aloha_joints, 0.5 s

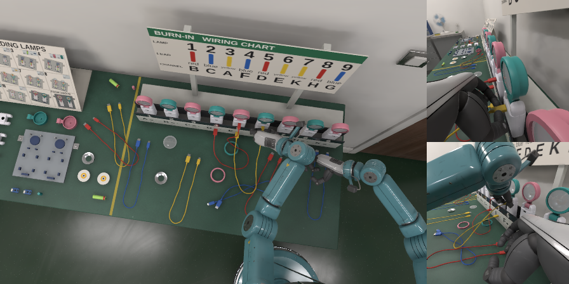R joints 63 12 -56 71 85 -58 9, 520 79 135, -43 50 -75, 74 67 2, 12, tips 18 28 106, 17 66 108, 6 44 74. L joints 56 2 -25 68 -27 -99 119, 668 259 134, 55 6 -83, 12 -99 1, 0, tips 16 -36 105, 19 -57 109, 6 -45 63. Torso joints 298. Base. Camera 291 398 1357, 24 3 -97, 14 -99 1
[0.970, 0.043, -0.438, 1.183, -0.470, -1.736, 2.075, 0.00, 0.016, -0.036, 0.105, 0.019, -0.057, 0.109, 0.006, -0.045, 0.063, 1.106, 0.206, -0.976, 1.244, 1.483, -1.010, 0.163, 0.13, 0.018, 0.028, 0.106, 0.017, 0.066, 0.108, 0.006, 0.044, 0.074, 0.298, 0.000, 0.000, 0.000]

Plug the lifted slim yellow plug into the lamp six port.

[0.973, 0.039, -0.439, 1.177, -0.470, -1.735, 2.075, 0.12, 0.016, -0.028, 0.106, 0.018, -0.067, 0.108, 0.006, -0.044, 0.067, 1.105, 0.207, -0.976, 1.245, 1.483, -1.010, 0.163, 0.13, 0.017, 0.027, 0.107, 0.017, 0.065, 0.108, 0.006, 0.044, 0.074, 0.298, 0.000, 0.000, 0.000]
